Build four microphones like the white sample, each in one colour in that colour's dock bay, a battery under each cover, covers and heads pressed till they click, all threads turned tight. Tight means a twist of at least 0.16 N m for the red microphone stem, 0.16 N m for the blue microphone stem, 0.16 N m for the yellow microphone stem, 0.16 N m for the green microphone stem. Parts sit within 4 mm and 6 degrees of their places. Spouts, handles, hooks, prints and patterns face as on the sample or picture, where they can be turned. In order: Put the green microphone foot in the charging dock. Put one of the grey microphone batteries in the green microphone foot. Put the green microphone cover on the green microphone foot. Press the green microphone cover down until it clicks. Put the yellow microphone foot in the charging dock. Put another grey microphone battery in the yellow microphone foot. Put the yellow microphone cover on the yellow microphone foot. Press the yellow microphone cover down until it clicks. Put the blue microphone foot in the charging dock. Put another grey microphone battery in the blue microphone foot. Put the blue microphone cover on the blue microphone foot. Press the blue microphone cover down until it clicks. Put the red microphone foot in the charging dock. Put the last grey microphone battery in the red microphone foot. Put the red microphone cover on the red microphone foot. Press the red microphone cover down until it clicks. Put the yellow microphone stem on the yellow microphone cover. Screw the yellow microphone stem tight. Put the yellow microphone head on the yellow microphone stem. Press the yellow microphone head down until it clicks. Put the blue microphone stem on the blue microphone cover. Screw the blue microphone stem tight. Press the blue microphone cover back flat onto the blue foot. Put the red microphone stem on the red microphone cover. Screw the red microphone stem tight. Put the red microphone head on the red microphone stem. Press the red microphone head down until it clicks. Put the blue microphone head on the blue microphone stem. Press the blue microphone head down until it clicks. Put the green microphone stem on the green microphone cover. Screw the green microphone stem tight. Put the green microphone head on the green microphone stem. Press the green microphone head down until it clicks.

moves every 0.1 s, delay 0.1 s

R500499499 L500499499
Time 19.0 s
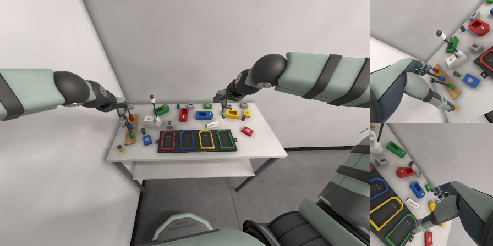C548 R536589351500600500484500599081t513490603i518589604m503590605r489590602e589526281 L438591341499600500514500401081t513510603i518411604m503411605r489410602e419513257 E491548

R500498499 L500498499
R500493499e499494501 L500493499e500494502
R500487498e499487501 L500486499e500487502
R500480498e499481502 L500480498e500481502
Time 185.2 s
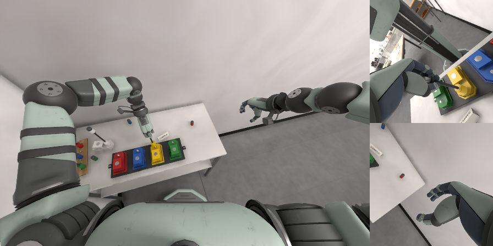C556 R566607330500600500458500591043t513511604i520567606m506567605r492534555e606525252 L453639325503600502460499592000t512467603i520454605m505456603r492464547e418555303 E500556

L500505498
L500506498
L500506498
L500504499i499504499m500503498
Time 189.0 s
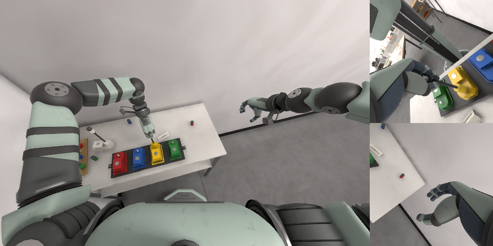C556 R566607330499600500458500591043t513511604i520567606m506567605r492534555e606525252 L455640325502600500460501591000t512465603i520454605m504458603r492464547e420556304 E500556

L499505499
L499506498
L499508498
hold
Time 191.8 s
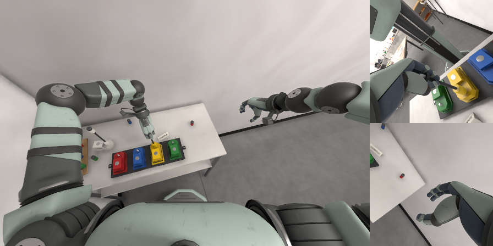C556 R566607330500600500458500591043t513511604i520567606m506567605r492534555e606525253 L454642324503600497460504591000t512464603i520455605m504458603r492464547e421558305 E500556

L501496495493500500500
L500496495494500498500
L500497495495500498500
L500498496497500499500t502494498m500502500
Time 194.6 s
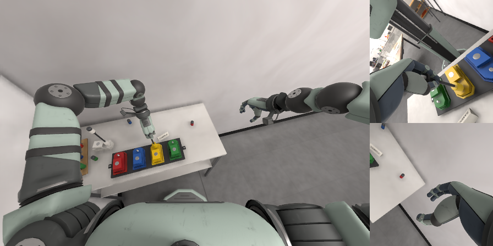C556 R566607330500600500458500591043t513511604i520567606m506567605r492534555e606525252 L454643325501600502460499592000t512464603i520456605m504458603r492464547e420558304 E500556

L499503498
hold
hold
hold
L500501498500513500500
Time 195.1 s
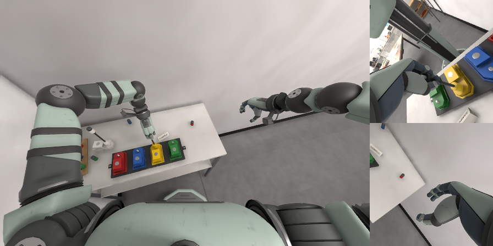C556 R566607330500600500458500591043t513511604i520567606m506567605r492534555e606525252 L454644325501600502460499592000t512464603i520456605m504458603r492464547e420559304 E500556

L501502498500527500500t501496498i499504499m501500500
L503501499500542500500i499503499
L503501498500552500500t501496499
L503501498501557500500t500497499
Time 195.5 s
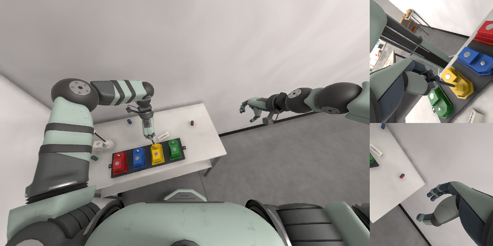C556 R566607330500600500458500591043t513511604i520567606m506567605r492534555e606525252 L454645325501600501492499600000t513464603i521456605m505459603r492464547e434555307 E500556

L502501497500559500500m500498501
L501501496500559500500
L500501496500559500500
L500501496500559500500
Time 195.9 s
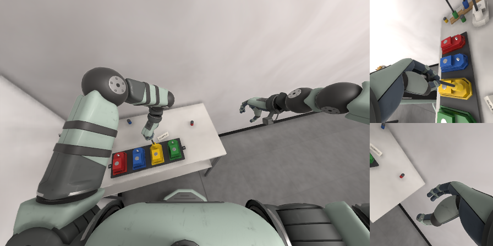C556 R566607330499600500458500591043t513511604i520567606m506567605r492534555e606525252 L454645325501600500567499574000t515464603i521455605m505460602r492464547e455547305 E500556

L500501495500559500500
L499501495500558500500
L499501495500559500500e504484490
L498501496499559500500e496486493
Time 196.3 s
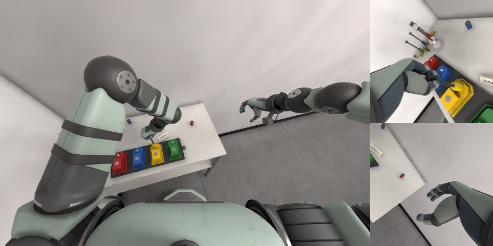C556 R566607330499600500458500591043t513511604i520567606m506567605r492534555e605525252 L454645324500600499600500501000t515464603i521454605m505460602r492464547e464538299 E500556

L498501496499559499500
L498501496500559499500
L498501496500557499500
L497501497500550500500r500500501e467492501
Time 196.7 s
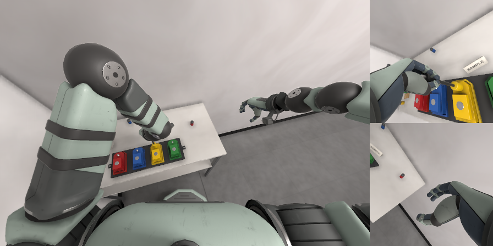C556 R566607330499600500458500591043t513511604i520567606m506567605r492534555e605525253 L454645323499600497568498427000t514464603i521454605m505460602r492464547e461532296 E500556

L497501498500542500500e468491499
L498500498500538500500e467492496
L498500499500536500500e453495496
L498500499500534499500
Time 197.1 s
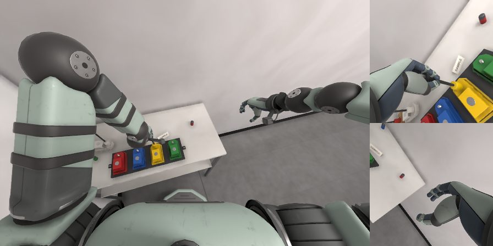C556 R566607330499600500458500591043t513511604i520567606m506567605r492534555e606525253 L454645322498600497512498401000t514464603i521454605m505460602r492464548e448528296 E500556

L497500500500533499500
L497500500500536500500
L498500500501542500500
L498500500501547500500
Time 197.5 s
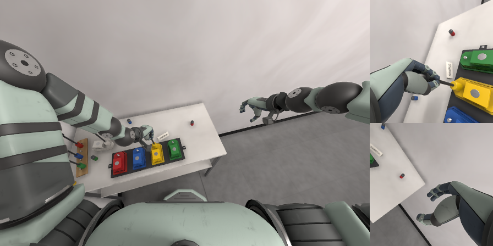C556 R566606330500600500458500591043t513511604i520567606m506567605r492534555e606525253 L454645322498600498464497407000t514463603i521454605m505460602r492464548e425530293 E500556

L498500501500552500500
L499500501500556500500
L500500501500558500500
L500500501500559500500
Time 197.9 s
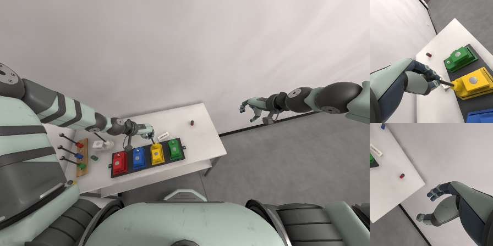C556 R566606331500600500458500591043t513511604i520567606m506567605r492534555e606525253 L454645324498600500412499453000t514464603i521454605m505460602r492464548e415534291 E500556

L500500501500558500500
L501500500500558500500
L501500500500558500500
L502500499500558500500
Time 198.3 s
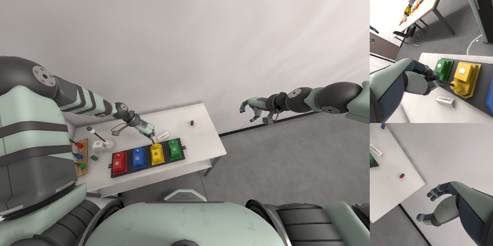C556 R566606330500600500458500591043t513511604i520567606m506567605r492534555e606525252 L453645325500600502406499533000t514464603i521454605m505460602r492464548e424539298 E500556

L502500499500557500500
L502500498500557501500
L502500498500558501500
L502500497500557500500
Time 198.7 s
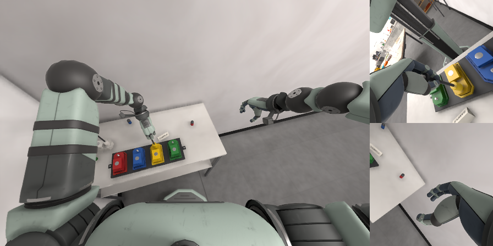C556 R566606330500600500458500591043t513511604i520567606m506567605r492534555e606525252 L454645325501600502460499592000t514464603i521454605m505460602r492464548e444544304 E500556

L502500497499548500500
L501500497500536500500e544506491
L500501498500521500500
hold
